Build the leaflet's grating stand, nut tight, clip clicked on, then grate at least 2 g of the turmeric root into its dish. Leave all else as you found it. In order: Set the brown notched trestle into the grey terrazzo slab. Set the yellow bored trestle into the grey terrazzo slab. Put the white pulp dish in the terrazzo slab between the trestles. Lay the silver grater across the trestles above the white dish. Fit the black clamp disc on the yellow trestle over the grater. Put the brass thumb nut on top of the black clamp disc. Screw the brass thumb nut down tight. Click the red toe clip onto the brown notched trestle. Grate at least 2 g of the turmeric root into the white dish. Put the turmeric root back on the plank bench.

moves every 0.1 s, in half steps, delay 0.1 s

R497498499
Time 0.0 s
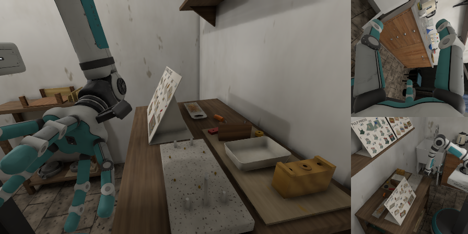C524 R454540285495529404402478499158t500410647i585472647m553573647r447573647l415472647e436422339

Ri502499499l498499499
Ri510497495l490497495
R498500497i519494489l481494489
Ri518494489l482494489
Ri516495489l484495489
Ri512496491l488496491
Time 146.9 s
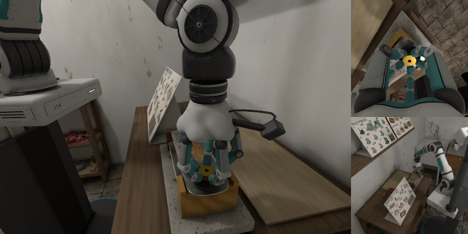C524 R511559314500600500400500491026t500478644i520492645m512517644r488516644l480494645e438435350

Rt500522486i467510475m483473477r521474475l533512474
Rr522475475
Ri466508475m485472478l532514475
Rr523475476
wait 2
R498496501500500500500i466507475r523476476l531514475
R498496501500508500500
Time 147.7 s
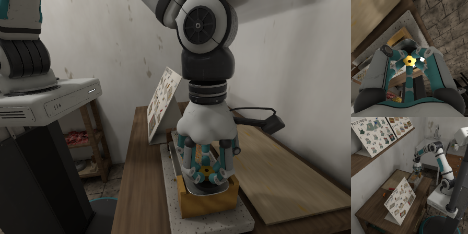C524 R511559314500600500401500483024t500479644i520493644m512516643r488515644l481494644e438435350

R498496501500516500500
R498496501500520500500i466507475r524476476l531514475
R498496501500520500500
R498496501500520500500
R498496501500520500500
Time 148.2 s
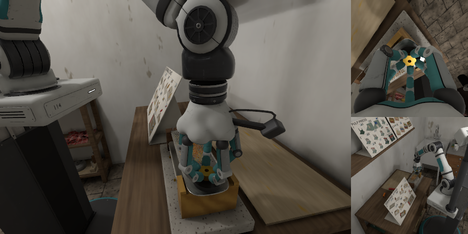C524 R511559314500600500400500500024t500479644i519490644m513516643r491517644l481498644e438435350

R500496500500520500500i467511475r519474476l531509476
R499496498500520500500
R499496498500518500500i467513475r517473477l531504478
R499496498500516500500i468515475m479476478r516473477
R499496498500512500500l531502478
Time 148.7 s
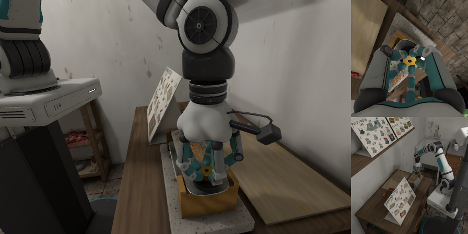C524 R511560314500600500402500520024t500479644i518487644m516513643r495518643l482501643e438435350

Ri468517475m477477478r514472478l532500478
hold
Ri469519475m476478478r513471478l532498478
hold
Ri469520474r512471477l532497478
Rt500517491i474513482m482482485r511478484l525501484
R499496498502490499500t500506497i491506495m493494496r504492496l510500496
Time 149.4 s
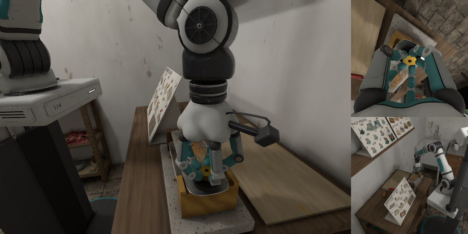C524 R511560314500600500403500523024t500479644i518487644m516513643r495518643l482501643e438435350

R499494498502480499500t500499500i500500501m500499500r501500500l500500501
R499496498500484500500i500499500m500500499r500501500l500500499
Ri500499499m501500499l500500499
Rt500499500i500499499r501500499l500500499
Rt500498500i501499499m501500499r500501499l499500499
Ri502499500
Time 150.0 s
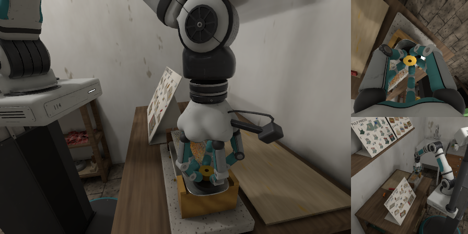C524 R511559314500600500401500514031t500475644i521486644m518516643r493521644l478500644e438435350

Ri501500500r500500499
Rt500501500r500500499
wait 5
R497500499
hold
hold
hold
R497488499
R497480499
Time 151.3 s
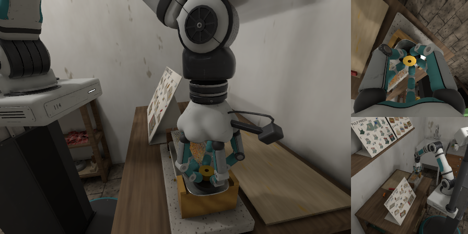C524 R511559314500600500401500513031t500476644i521486645m518516643r492521643l478500644e438435350

R498476501
R498478501t500498501i504502501m500503502r495502502l496496502
Rt500496501i505503501m500506502r493503502l495493502
Rt500495502i506503502m499507503r492503503l495493503
Ri504503502r494502502l496495502
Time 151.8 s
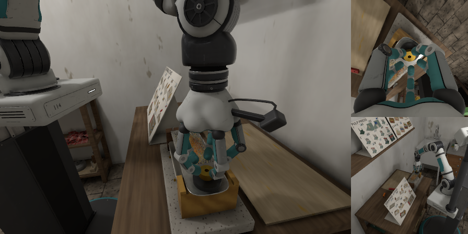C524 R511555314500600500401500513038t500473645i525489646m518520645r487523645l474494645e436434351

Ri503502501m500503501l498497501
Rt500498501i502501500m500502501l498498500
Rt500490503i513496504m505508503r494507503l487495504
Rt500471506i542487504m517523506r483523506l458486504
Rt500457504i566479494m525535503r474535503l434478494
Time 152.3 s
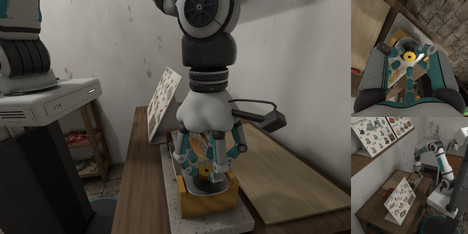C524 R511555314500600500401500513062t500460650i541486651m523531650r478531650l459487651e436434351

Rt500452498i568478481m530541497r470541497l432477481
Rt500468495i546485479m522530494r478530494l459486483
Rt500480495l482494490
Ri510497492l490497492
Rl492498493
